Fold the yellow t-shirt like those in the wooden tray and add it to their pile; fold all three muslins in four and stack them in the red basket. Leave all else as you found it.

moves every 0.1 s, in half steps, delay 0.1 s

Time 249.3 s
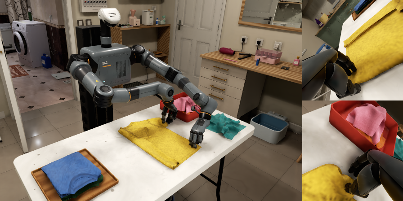C525 R531672551477595478569531565027t517525624i525568625m506569624r487540567e447612504 L566673496503599486558509581031t516477624i526429625m506429625r487460567e542615599

R498508498t501508498i500497499m500497499r500500497 Lt501493499i500504499m500504499r500500499
R498508496t501513497i500494499m500495499 L500508498t501487497i499507498m500507497r500500497
Rt501512497m500495498r500500497 Lt502481495i499509498m500509497
R498506496t501511497i500495499m500495498r500500497 L498506496i499507499m500507498r500500497
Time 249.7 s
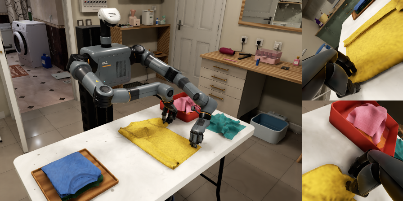C525 R531673551478595479569531565015t518533622i525563623m506565623r487540565e447612504 L566673496504599486558509581023t517472623i525433624m506433624r487460566e542615599

Rt501509497i500495499m500495498r500500497 L498502496t501491497i500505499m500505499r500500497
R498502498m500495499r500500497 L498502498t500495499i500504499m500503499r500500497
R498502498t500505499r500500497 L498502498t500496500i500504500m500503500r500500497
Rt500506498i500496499m500497500 L496502496t500502502i500501501m500500501r500500497
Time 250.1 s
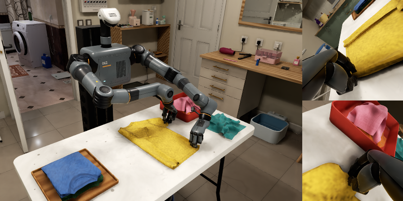C525 R530673550477595479569531565000t518542619i525558623m506559621r487540561e446612504 L565674495503599486558509581001t518458619i525440623m506441622r487460562e541616598

R498504498r500501497 Lm500501501
Rt501507498i500495499m500497500 L498502496t500498500i500503500m500503500r500499498
L498502496t500495499i500504499m500504499r500499498
Ri500495499r500501499 Lt500493498i500505499m500505499
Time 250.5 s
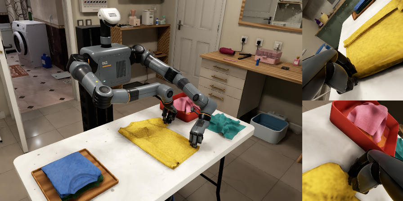C525 R530673550478595479569531565000t518543620i524558623m506557622r487541558e446613503 L565674495503599486558509581001t518459621i525442623m506442623r487460559e541616598

Rt501508497i499494498m500497499 L498504498t501491497i500505498m500505498r500499499
R498506498r500501499 Lt501491497
Li500506498r500498499
Lt501490497
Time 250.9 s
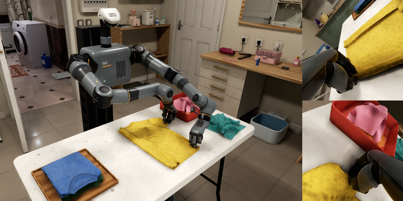C525 R530673550478595479569531565000t517543620i524557623m506556622r486542556e446613503 L564674495503599486558509581000t517458621i524443623m506444622r486457556e541616597

L500502498m500505498
hold
Li499507498
Lt502490496
Lm500505498
Li499507498
R498504498
R498496498502500498500 Lt501489496m500506498
R498488498504500496500 Li499507498
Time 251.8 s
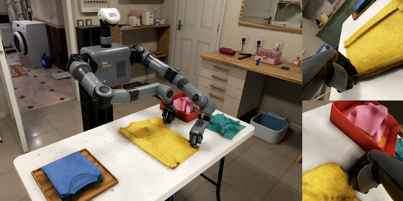C525 R530673550478595479569531565000t517543620i524557623m506556622r486542556e446613503 L564674494503599486558509581000t517458621i524443624m506445623r486457556e541615597

R500480498506500494500
R500478500506500492500 Lt502488495i499508497
R500478500506500492500 Lt502487495m500506497
R500478498508500494500
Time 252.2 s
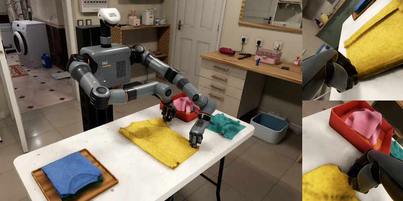C525 R530669550483597483571525566000t517543620i524557623m506556622r486542556e443613501 L564674494503599486558509581000t517459622i524444624m506446623r486457556e541615597

R498478498508500494500
R496478496508500492500e482494486
R494478496508500492500
R492476494508500492500
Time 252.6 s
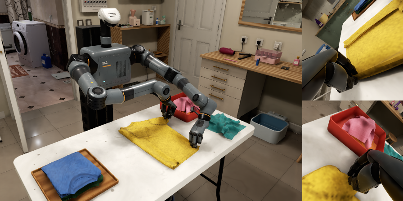C525 R530664550488599488572517568000t517543620i524557623m506556622r486542556e440612499 L564674494503599486558509581000t517459622i524444624m506446623r486457556e541615597

R490478496508500492500
R490478494506500494500
R492486496504500496500
hold
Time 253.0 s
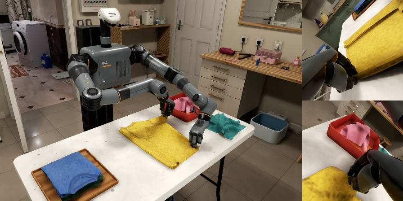C525 R528660549493600493572510568000t517543620i524557623m506556622r486542556e435612496 L564674494503599486558509581000t517459622i524444624m506446623r486457556e541615597

hold
hold
hold
hold
R492496492504500496500 L500494500502500496500
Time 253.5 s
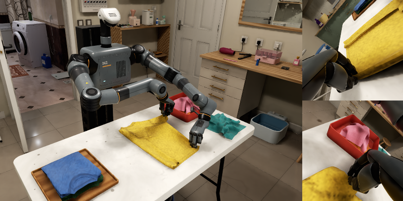C525 R528659549494600494572509568000t517543620i524557623m506556622r486542556e434612495 L564674494503599486558509581000t517459622i524444624m506446623r486457556e541615597

R482490482510498490500 L498482498504502494500
R474488476512498488500 L494476494506504492500t501490496i499506498m500504498
R470488476512498488500 L490476492508504492500t501495499i500504499m500502500
R470488474512498488500 L486478490508504490500t501497499i500503499m500501500
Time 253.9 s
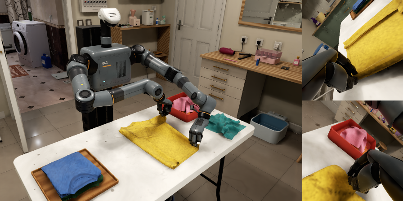C525 R524657545501600500572499569000t517543620i524557623m506556622r486542556e427613493 L564670494507599490560504580000t517459622i524444624m506446623r486457556e541614597

R470490472512498490500 L484480486508502488500
R466492469510498490500 L480484482510502486500m500502499
R465494467510498488500 L478488482510502486500
R463498465512498488500 L478492480510502486500
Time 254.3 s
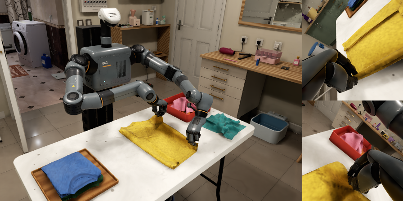C525 R517655539509599508570488570000t517543620i524557623m506556622r486542556e415615490 L560667491516599497561493579000t517459622i524444624m506446624r486457556e540610593

R463500463512498490500 L478494480510502486500
R463502463512496490500 L480496480508502486500
R463504463512496490500 L478500482508502486500
R463510465512498490500 L478502482508502486500
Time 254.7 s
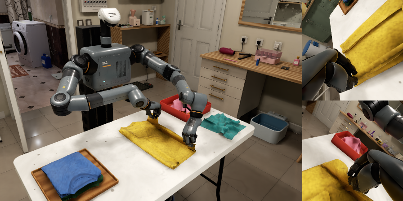C525 R509655532517597517567476570000t517543620i524557623m506556622r486542556e401617489 L556665487526597503561481577000t517460622i524444624m506446624r486457556e537608588

R463514465512498490500e448506507 L478506482508500484500
R465518467510498490500e454504507 L478508480508498484500
R467522467510498492500 L480510482510498486500
R470524472510498492500 L482510484510500488500i500503499
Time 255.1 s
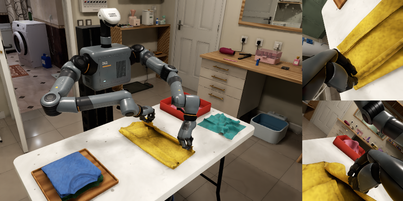C525 R502658525524594525564465569000t517543620i524557623m506556622r486542556e389618490 L552667483536593509558470576000t517460622i524444624m506446624r486457556e532607582

R472524474508498492500 L484512486508500488500
R476526478508496492500 L486514488508498488500
R478526480508498494500 L488514490508498488500
R486516488506498496500
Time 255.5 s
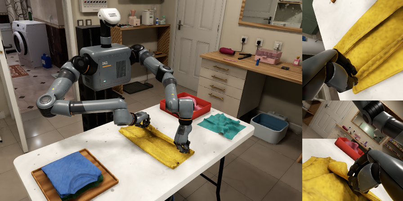C525 R496664519529590532560456567000t517543620i524557623m506556622r486542556e383621493 L549669480544588516554460574000t517460622i524444624m506446624r486457556e525606575

R496506496i499493498
hold
hold
Rt501509497m500497499
